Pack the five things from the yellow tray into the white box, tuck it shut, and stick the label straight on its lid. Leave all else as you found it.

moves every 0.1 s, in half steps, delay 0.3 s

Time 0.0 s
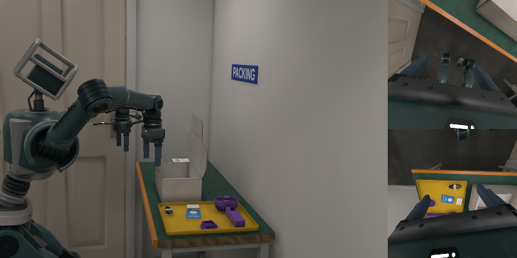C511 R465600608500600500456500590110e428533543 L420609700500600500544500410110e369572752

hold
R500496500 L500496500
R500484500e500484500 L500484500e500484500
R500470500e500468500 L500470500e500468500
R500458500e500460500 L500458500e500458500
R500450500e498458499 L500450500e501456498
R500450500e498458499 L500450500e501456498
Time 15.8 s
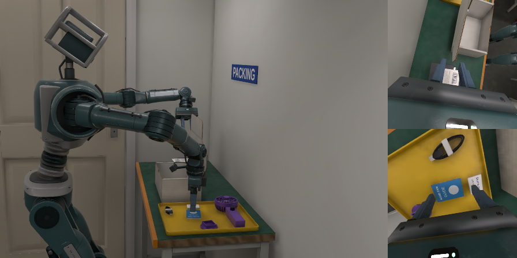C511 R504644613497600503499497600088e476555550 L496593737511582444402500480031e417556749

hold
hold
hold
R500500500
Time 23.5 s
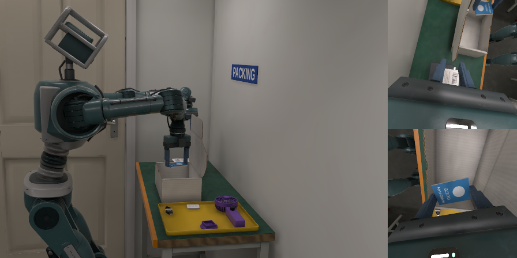C511 R485618665500600499585500553079e481541593 L496593737511582444402500480031e417556749

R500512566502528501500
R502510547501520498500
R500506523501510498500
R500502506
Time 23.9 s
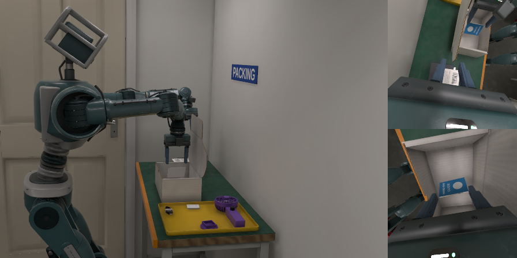C511 R484621683500600499596501529074e477546610 L496594737511582444402500480031e417556749

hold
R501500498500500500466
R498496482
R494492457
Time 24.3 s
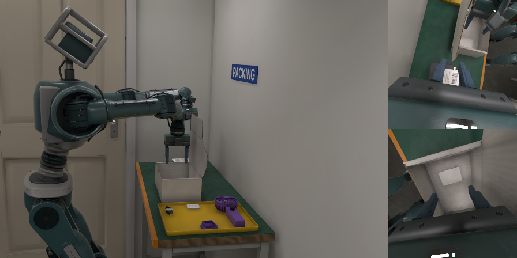C511 R484622689500600500598500520074e474548617 L496594737511582444402500480031e417556749

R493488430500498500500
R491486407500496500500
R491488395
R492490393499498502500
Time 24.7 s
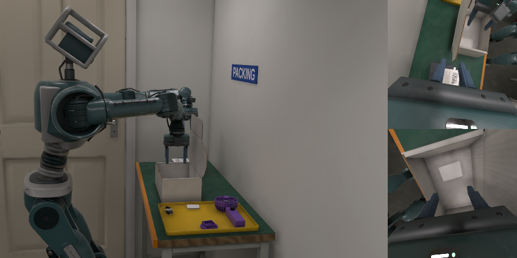C511 R483621683500600500598500520064e476546612 L496594737511582444402500480031e417556749

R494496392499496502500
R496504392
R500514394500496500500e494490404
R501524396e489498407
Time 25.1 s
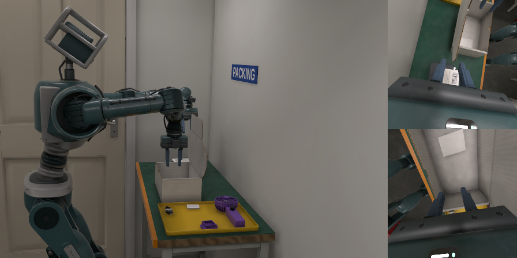C511 R482619663500600500598500522040e482540591 L496594737511582444402500480031e417556749

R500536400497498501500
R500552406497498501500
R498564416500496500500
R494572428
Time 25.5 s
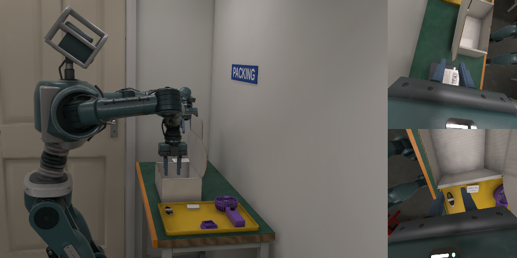C511 R482622637500600501597499524040e481539569 L496593737511582444402500480031e417556749

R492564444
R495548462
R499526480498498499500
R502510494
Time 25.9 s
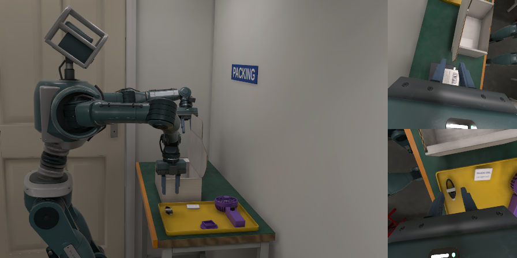C511 R481637619500600500596500526040e477546553 L496594737511582444402500480031e417556749

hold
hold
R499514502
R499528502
